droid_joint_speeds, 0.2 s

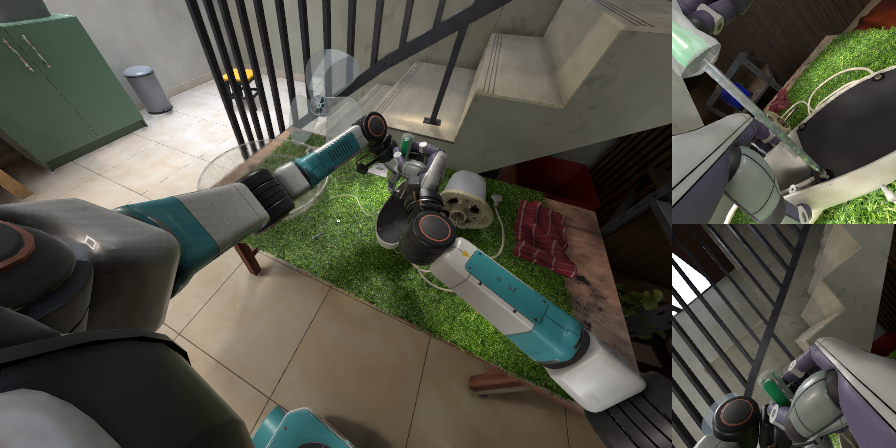R joints 61 17 -75 103 -42 -53 162, 618 154 275, 50 86 -5, 84 -48 25, 14, tips 15 32 121, 21 62 123, 4 60 123, -13 60 119, -27 59 108. L joints 62 24 -33 61 81 -72 -75, 697 130 94, 20 -15 -97, -13 97 -18, 71, tips 15 -6 122, 20 -96 121, 3 -88 123, -13 -86 120, -28 -88 105. Torso joints 185. Camera 175 42 544, 53 35 -77, 55 -84 0

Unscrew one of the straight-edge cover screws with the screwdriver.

[-0.31, -0.61, 0.09, -0.26, -0.54, -1.12, -0.13, 1.00, 0.000, 0.000, 0.000, 0.000, 0.000, 0.000, 0.000, 0.000, 0.000, 0.000, 0.000, 0.000, 0.000, 0.000, 0.000, 0.00, 0.00, 0.00, -0.01, 0.00, 0.00, -0.01, 0.40, 0.000, 0.000, 0.000, 0.000, 0.000, 0.000, 0.000, 0.000, 0.000, 0.000, 0.000, 0.000, 0.000, 0.000, 0.000, 0.003]
